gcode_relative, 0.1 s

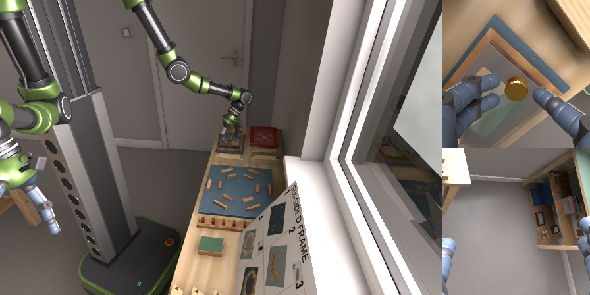R 347 -473 347, 53 -50 -68, 8 -77 63, 126, tips 0 -75 146, 12 74 147, -12 74 147. L 393 452 62, -1 1 -100, -59 -81 0, 34, tips 0 26 146, 12 -25 147, -12 -25 146. Base. Camera 806 -595 722, -34 77 -53, 91 41 0

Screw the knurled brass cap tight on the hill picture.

T2 G91 G1 X0.4 Y0.0 Z-0.1 A0.0 B0.1 C11.7 S33.5
